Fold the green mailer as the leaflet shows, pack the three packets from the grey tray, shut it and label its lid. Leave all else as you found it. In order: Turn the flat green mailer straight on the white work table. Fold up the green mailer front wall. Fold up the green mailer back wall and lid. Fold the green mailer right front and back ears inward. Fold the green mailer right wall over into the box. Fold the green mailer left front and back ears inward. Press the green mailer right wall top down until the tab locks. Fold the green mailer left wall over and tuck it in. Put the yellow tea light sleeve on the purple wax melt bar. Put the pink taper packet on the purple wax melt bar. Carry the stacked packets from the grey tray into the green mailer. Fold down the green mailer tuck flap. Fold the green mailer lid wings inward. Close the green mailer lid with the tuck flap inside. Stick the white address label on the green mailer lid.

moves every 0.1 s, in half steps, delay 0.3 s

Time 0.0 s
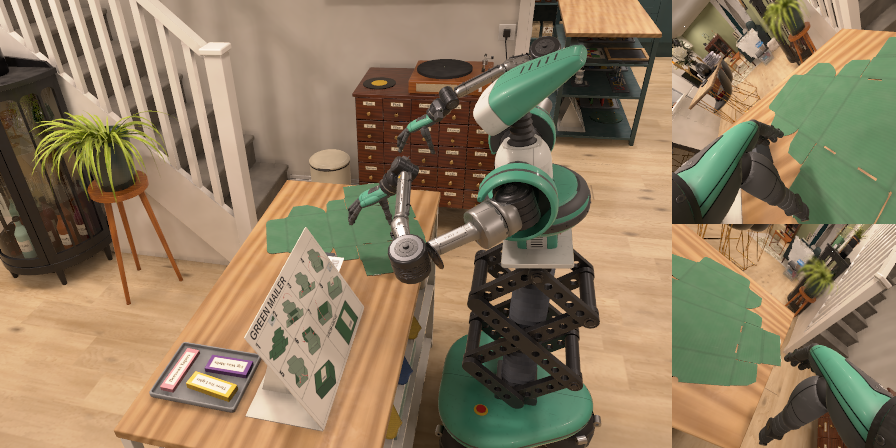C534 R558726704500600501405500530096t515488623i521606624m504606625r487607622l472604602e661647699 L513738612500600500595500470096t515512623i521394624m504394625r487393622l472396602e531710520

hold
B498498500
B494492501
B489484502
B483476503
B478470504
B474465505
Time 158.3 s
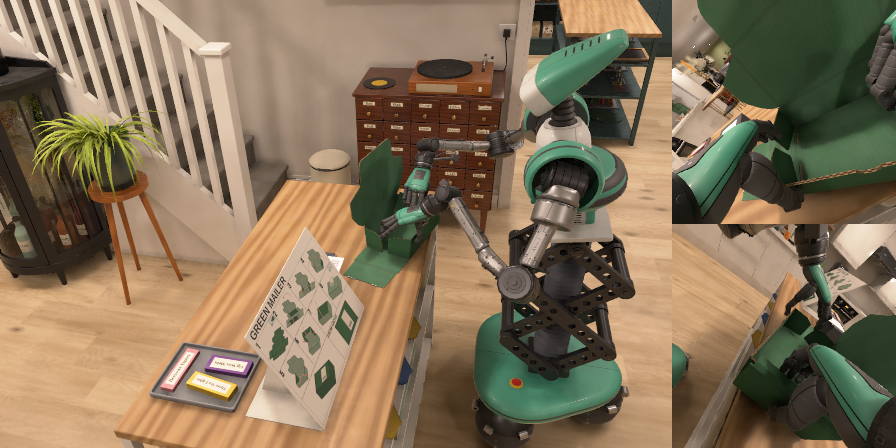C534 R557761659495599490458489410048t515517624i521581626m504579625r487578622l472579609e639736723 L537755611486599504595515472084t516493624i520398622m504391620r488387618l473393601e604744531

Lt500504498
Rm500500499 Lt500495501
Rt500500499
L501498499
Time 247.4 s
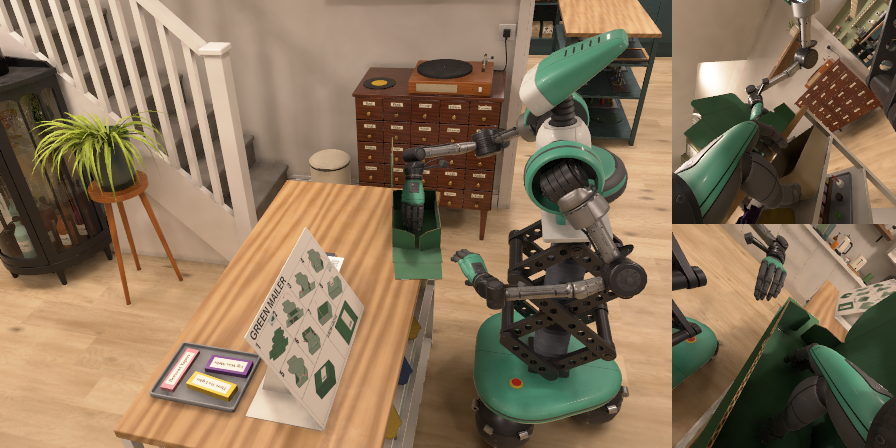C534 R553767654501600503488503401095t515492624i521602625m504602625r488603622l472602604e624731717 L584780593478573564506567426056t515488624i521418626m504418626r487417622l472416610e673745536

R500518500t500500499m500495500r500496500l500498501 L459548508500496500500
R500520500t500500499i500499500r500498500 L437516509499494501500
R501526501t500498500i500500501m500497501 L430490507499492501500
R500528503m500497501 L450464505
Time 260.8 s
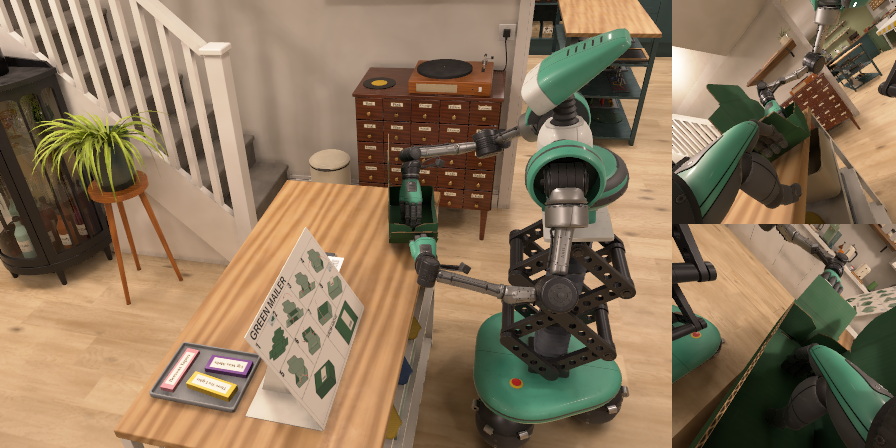C534 R552769657499600502494502400061t515512625i521589626m504587625r487592622l473591609e624731716 L553762591503581558494559419056t515489624i521417626m504418625r487417622l472416610e626747525

hold
Rt500492501
Rt500492500i499502500 Lm500501500
Rt500491500 L494502503
L493502504
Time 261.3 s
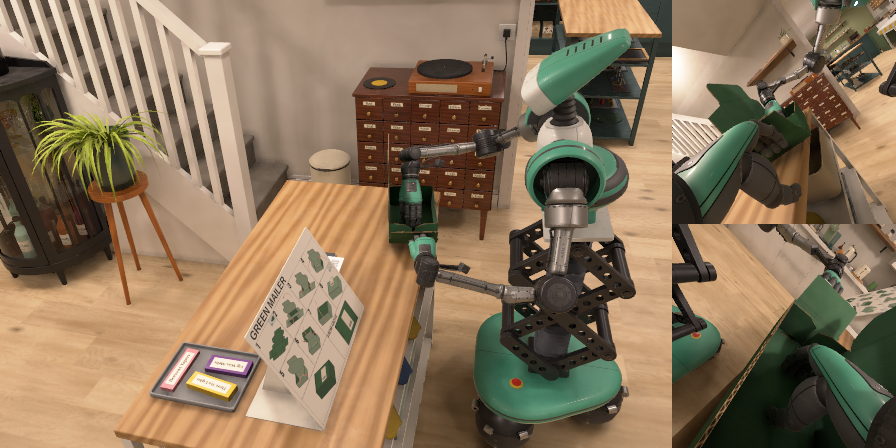C534 R552769657499600501494501400060t515512624i521589625m504587625r487592622l473591608e624731716 L553762592503581559494559419057t515489624i521417626m504417626r487417622l472416610e625748525

hold
hold
hold
R503518506 L490502507497500500500
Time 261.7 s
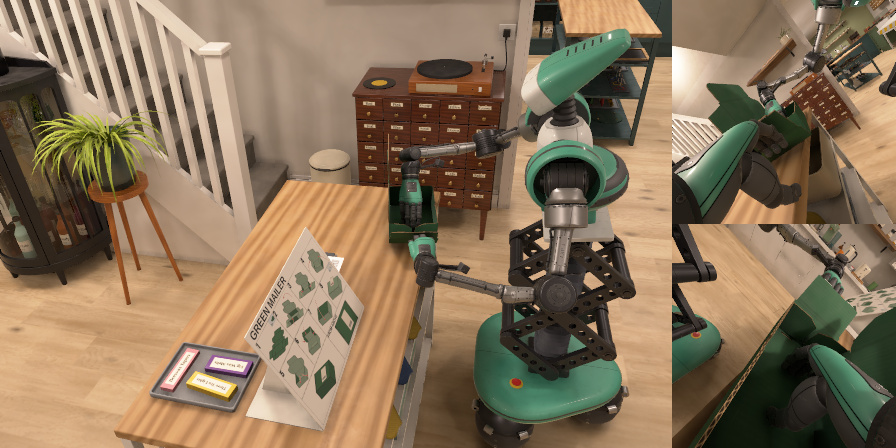C534 R552769657499600501494501400060t516512624i521588625m504587625r487592622l473591608e624731716 L553762592503581558494559419056t515489624i521417626m504418626r487417622l472416610e625748525

R501502510e501492510 L484504509494502500500m500499499
R495498527501502499500 L481504512494502500500
R490498542501504499500t500497500i500501500m500502501 L485502511494502500500
R492506535 L488500511494502500500
R498516515 L490500512496502501500
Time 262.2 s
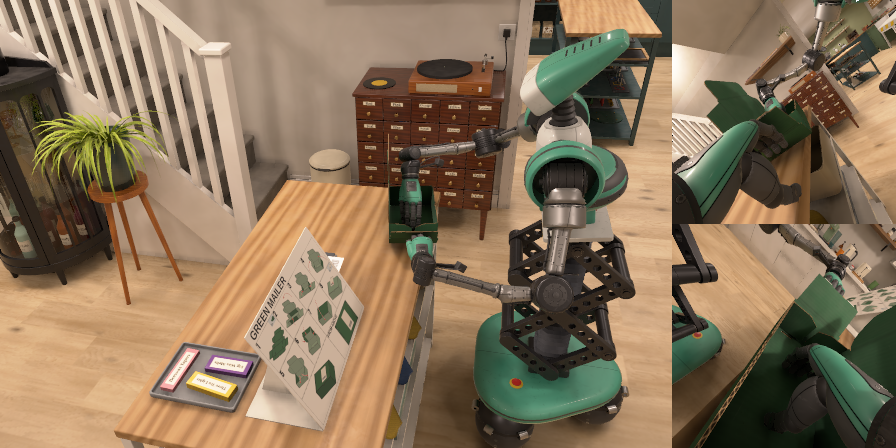C534 R552769658500600502494502400070t515505625i521591625m504590625r487592622l473591608e624731717 L551763593504582557494557418056t515489624i521417626m504418625r487417622l472416610e623748526

R500524503 L494502522m500500501
R501530501 L497502532
R501530501504502499500m500499501 L501500540503500500500
L500500541504500499500
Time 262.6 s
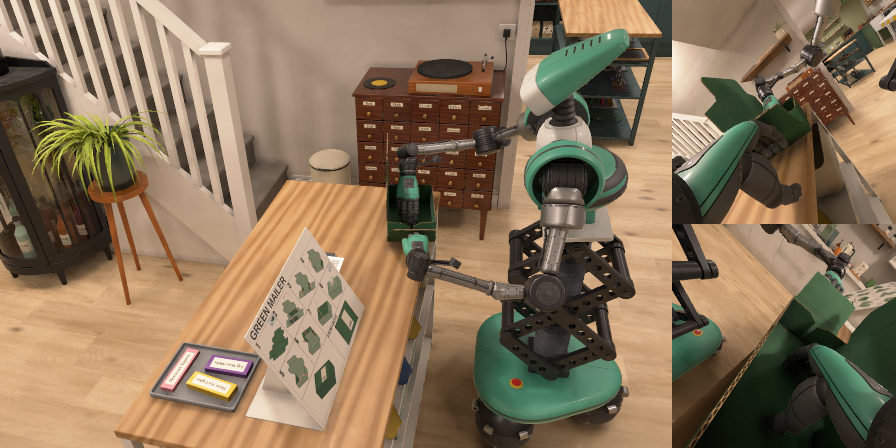C534 R550769664500600501492501400075t515502625i521591625m504592624r487592622l473591608e625729719 L548763595504584554492554416056t515489624i521417626m504417625r487417622l472416610e619747526

Rt500501500m500499502 L500502541506500497500
Ri500501501 L500500541506500500500
Rt500502500m499499502 L500498541506500500500
L499496540
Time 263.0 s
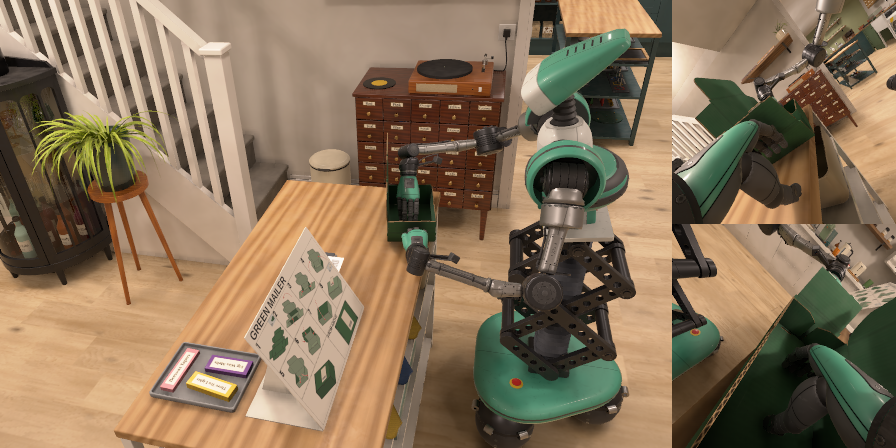C534 R550769664499600501491501400075t515501624i521591625m504592624r487592622l473591608e625730719 L549763603505583556492556417056t515489624i521417626m504418626r487417622l472416610e618749529

L500490535501500499500m501500499
L499482531501500499500t500501500m501499499r500499500l500499500
L495470521507500499500
Ri500502500 L490462512516500499500i500499500m500496500r500498500l500498500
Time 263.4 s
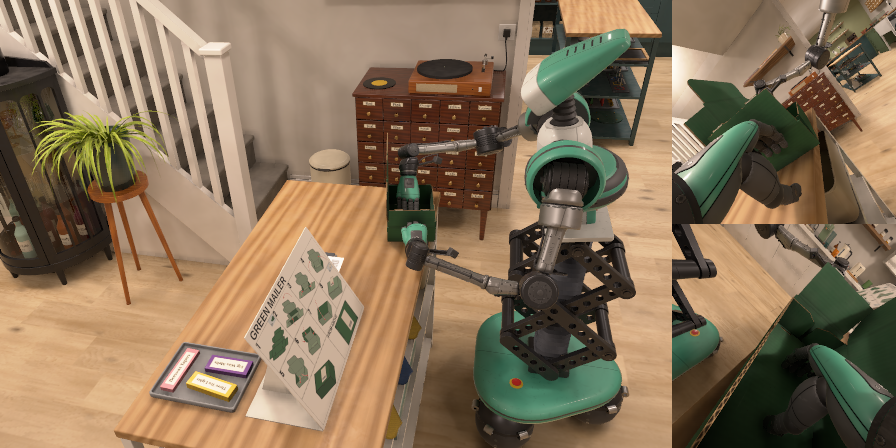C534 R550769664499600500491500400075t515501624i521591626m504592625r487592622l473592608e626730719 L550762611505581558492558419056t515489624i521417626m504418626r487417622l472416610e617751533

Rt500503501 L490458510517500498500t500501500m500495501r500499500
Rm499498502 L491460514514500498500t500502500i500498500m499494501r500498500l500498500
Rt500503500i500502499 L492464524510500499500
L495472532507500499500t500502500i500498500m499496500r500498500
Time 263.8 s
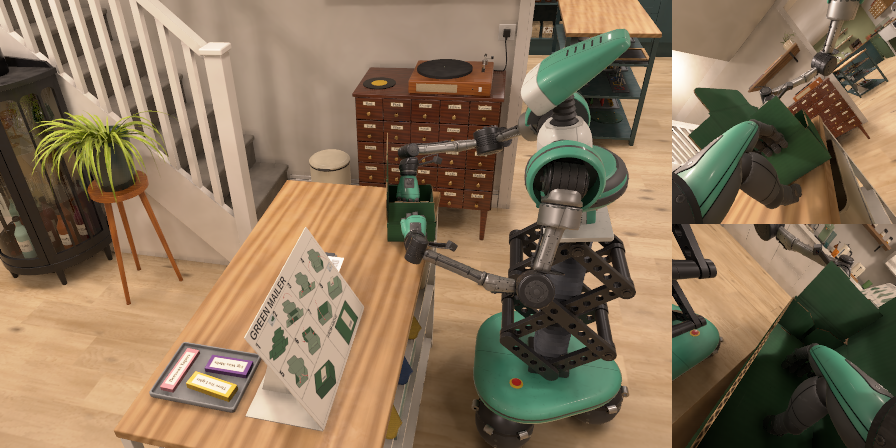C534 R550769664499600500491500400075t515501624i521591626m504592625r487592622l473592608e626730719 L549755615505577564493564424057t515489624i521417626m505418625r487416622l472414610e616751535

L497484541504500499500m500497500
Rt500504500m498499502 L498498545504500499500m500497500
Ri500499500 L500508547507500499500
Rt500505501 L501514545t500501500i500497500l500499500
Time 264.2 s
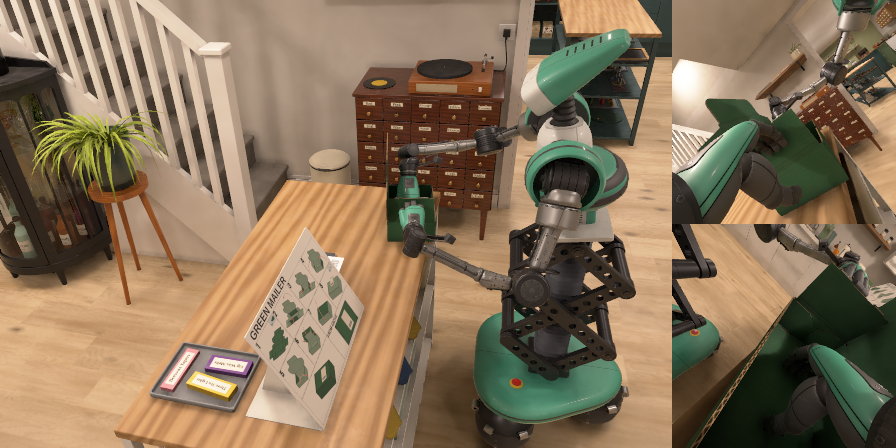C534 R550769663499600500491500400076t515501624i521592625m504591625r487592622l473592608e626730719 L549748620506572569493569428062t515491624i521416626m504414625r487414622l472412610e614752538

Rt500506501 L500516535494500500500
L498516521483500502500t500501500i500497500m500497500r500499500
Rt500506501 L495514513477500502500i500499500
Rt500506501m499499503 L497514511477498502500i500501500m500499500
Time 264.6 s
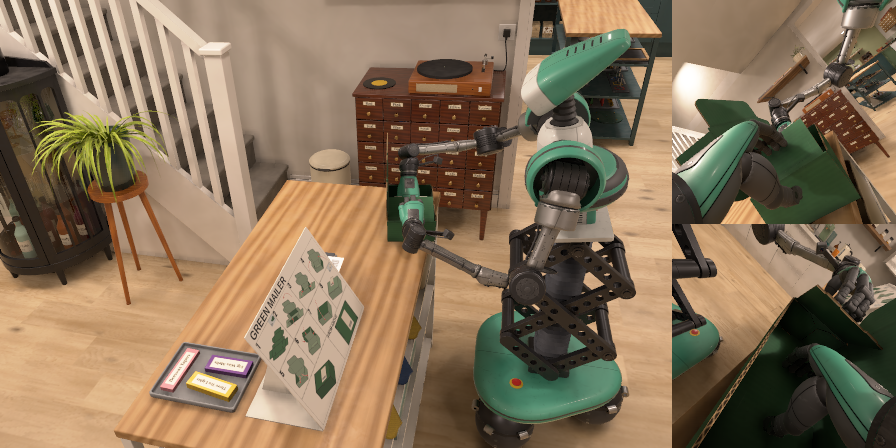C534 R550769663498600500492500400076t515500624i521592625m504591625r487592622l473592608e626730719 L549749628506570571493572430064t515492624i521414626m504413625r487414622l472411609e613754543

Rt500507501i500499501 L494514511477498502500i500501500
L493516510477500502500m500501501
Rt500507500 L491516508476500501500
R500532503m499499503 L491516508476500501500t500497500i500502500m500502500r500503500l500501500
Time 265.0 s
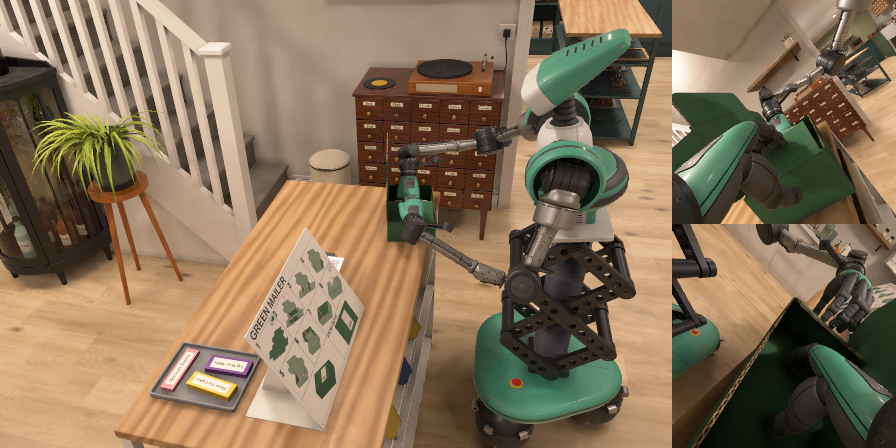C534 R550769663498600500492500400075t515501625i521592625m504591625r487592622l473592608e626730719 L550751630505580560493561421066t515493624i521413626m504411625r487413622l472411609e610752542

L491514508476500501500i500504500m500505500l500503500
L493514507474500502500l500502499
Ri500500499 L493516504474500502500t500498500i499500500m499500500r500503500l499501499
L493518504474500502500t501493500i500502500m499500500l499499498
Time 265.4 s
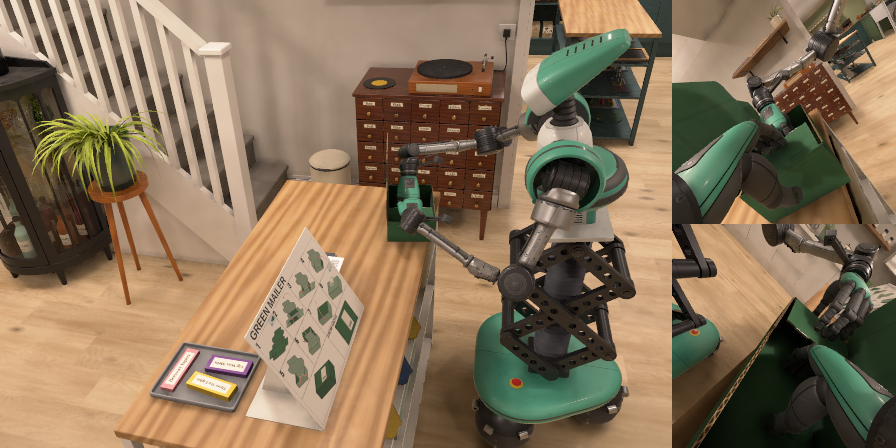C534 R550769663498600500492500400074t515503624i521591626m504591625r487592622l473592608e626730719 L549754631504588547492547412064t515491624i521414626m504412625r487414622l473414610e605750541

Rt500504500 L493518504474500502500m500499500l499498498
Rt500503500 L494520503473500500500m500502500
R500532503 L494526503473500500500
Rt501502501m499499502 L494532503472500499500
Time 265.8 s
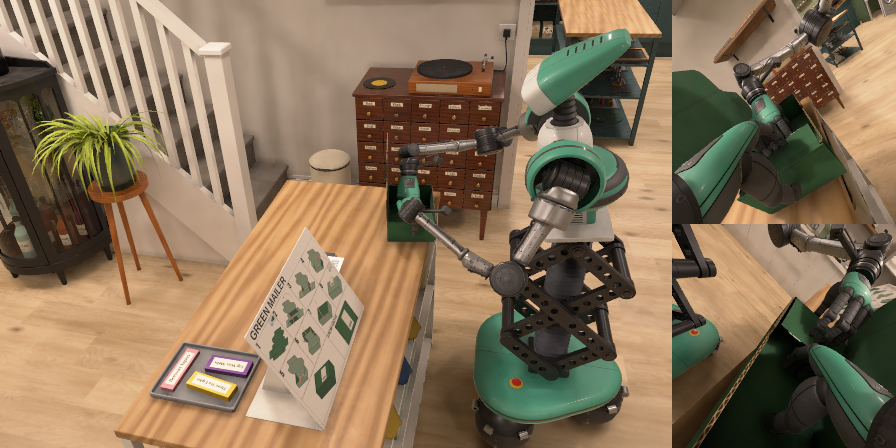C534 R550769663498600500491500400072t515504624i521591625m504591625r487592622l473592608e626730719 L548756632502594534491534406059t515488624i521415625m504412625r487417622l473418611e600747542

L493526501469500502500
Rt500501500m498500501 L494518500462500503500t500496499i499506500m500504500r500505500l500504500
Rt500501500 L496518498460500504500
Rt500501500 L496518498462500503500t500496500m500504500l500504500
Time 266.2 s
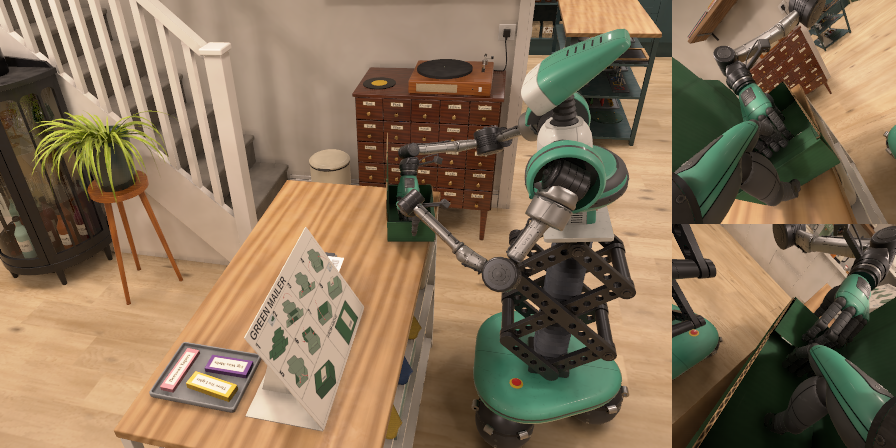C534 R550769663498600500491500400072t515504625i521591625m504591626r487592622l473592608e626730719 L548759631501599515491515402053t516483624i521416625m504414625r487418622l472416609e595744543

L495516494467500503500t500496500i500505500m500503500r500503500l500503500
Rt501500500 L493514493474500502500m500503500r500501500l500503500
L495514491482498501500t500497500i500505500m500503500r500501500l500503500
Rt500499500 L496514493489500500500t500497500i500505500m500503500r500501500l500503500
